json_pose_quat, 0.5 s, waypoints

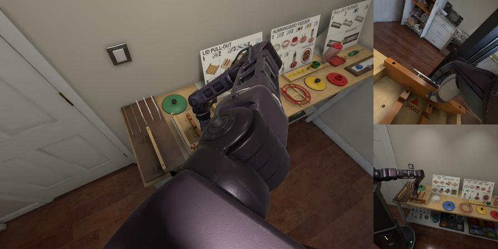R 171 -395 99, -9 -9 -99, -86 51 3, 25, tips 13 20 105, 20 58 106, 5 58 105, -8 34 55, -18 34 49. Base. Head -56 59. Camera 88 -61 741, 29 -42 -86, -83 -56 0
{"arm": {"position": [0.171, -0.395, 0.099], "rotation": [0.063, 0.492, -0.868, 0.016], "gripper": 0.025, "thumb": [0.013, 0.020, 0.105], "index": [0.020, 0.058, 0.106], "middle": [0.005, 0.058, 0.105], "ring": [-0.008, 0.034, 0.055], "little": [-0.018, 0.034, 0.049]}, "base": [0.000, 0.000, 0.000], "head": [-0.977, 1.031]}

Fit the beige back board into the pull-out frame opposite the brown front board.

{"arm": {"position": [0.245, -0.322, 0.128], "rotation": [0.041, 0.216, -0.975, -0.001], "ring": [-0.009, 0.034, 0.055], "little": [-0.018, 0.033, 0.050]}}
